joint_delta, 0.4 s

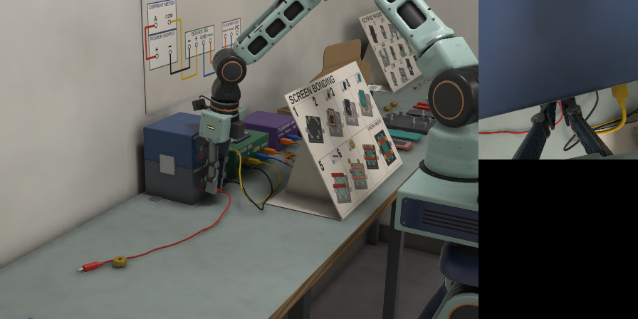R joints 26 46 41 103 -48 40 42, 563 40 50, 14 0 -99, 0 -100 0, 11. Torso joints 394. Base. Camera -245 1341 659, 47 -82 -34, -87 -50 0

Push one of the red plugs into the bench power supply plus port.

R486527497446509527482489
